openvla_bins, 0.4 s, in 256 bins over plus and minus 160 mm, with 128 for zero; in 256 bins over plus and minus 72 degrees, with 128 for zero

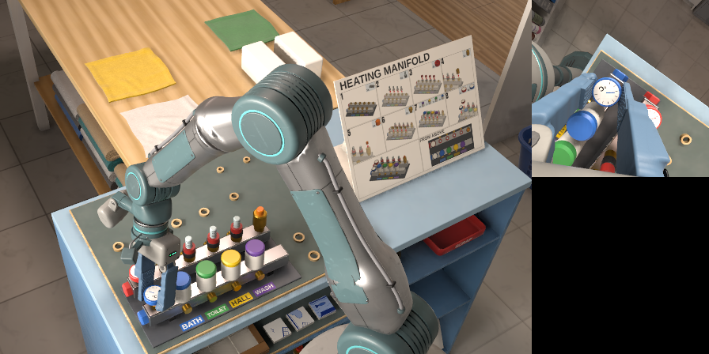R -228 226 1304, -11 88 46, -77 -37 52, 37. Base. Camera 1172, 5 -71 -70

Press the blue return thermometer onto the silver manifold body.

128 129 129 128 128 128 91 128 128 128
